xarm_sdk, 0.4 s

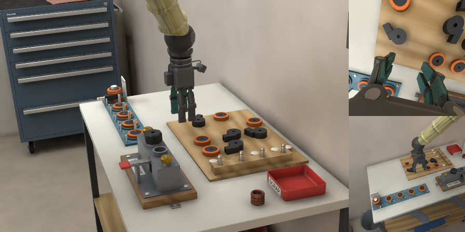R 792 -97 76, -1 0 -100, -4 -100 0, 66. Camera 311 -1546 686, 28 88 -38, 95 -32 -6
arm.set_servo_cartesian([791.8, -96.7, 76.0, 180.0, 0.6, -2.3])
arm.set_gripper_position(499)

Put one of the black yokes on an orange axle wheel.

arm.set_servo_cartesian([877.0, -136.5, 78.3, 180.0, 0.2, -2.3])
